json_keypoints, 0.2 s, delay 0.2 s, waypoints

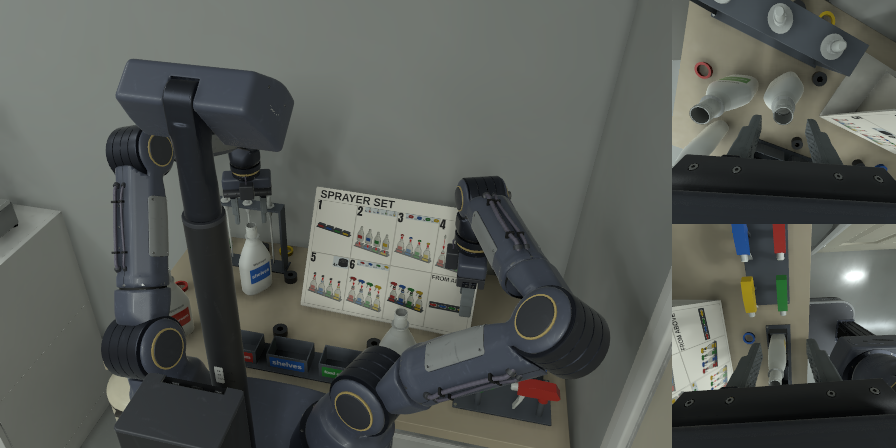R 299 -329 1136, 0 0 -100, -100 -4 0, 52. L 545 192 1075, 0 0 -100, 33 -94 0, 52. Base. Camera -577 -304 1891, 80 20 -57, 24 -97 -1
{"right": {"points": [299.0, -329.2, 1256.2, 335.3, -327.7, 1136.3, 263.2, -330.8, 1136.2]}, "left": {"points": [545.3, 191.6, 1195.2, 557.2, 157.7, 1075.2, 533.3, 225.5, 1075.2]}, "base": [0.0, 0.0, 0.000]}

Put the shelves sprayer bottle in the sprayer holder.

{"right": {"points": [298.8, -330.5, 1256.5, 334.5, -329.4, 1136.4, 262.4, -331.5, 1136.7]}, "left": {"points": [548.3, 194.4, 1157.7, 560.0, 160.5, 1037.7, 535.6, 228.1, 1037.7]}, "base": [-0.2, -0.3, 0.000]}
